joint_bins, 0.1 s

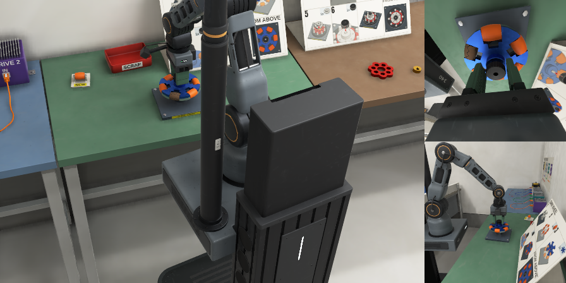R joints -3 13 121 0 46 100, 432 21 102, 0 0 -100, 99 -12 0, 41. Torso joints 460. Base. Camera -918 626 1207, 65 -35 -68, -46 -89 2

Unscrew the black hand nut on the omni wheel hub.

128 128 128 128 128 141 2 128 128 128 128
